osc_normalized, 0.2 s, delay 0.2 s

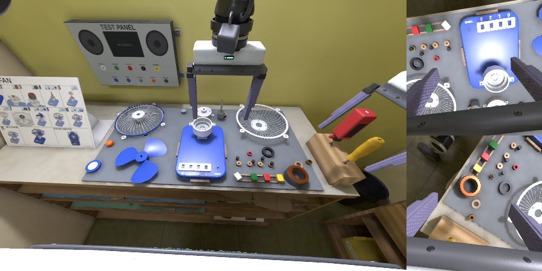R 380 -367 203, -1 32 -95, 89 44 13, 128. L 440 -32 245, 0 0 -100, 0 100 0, 128. Camera 148 3 490, 65 3 -76, 4 -100 0

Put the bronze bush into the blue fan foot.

[0.052, 0.030, 0.019, -0.072, 0.037, -0.098, -1.00, 0.000, 0.000, 0.000, 0.000, 0.000, 0.000, -1.00]
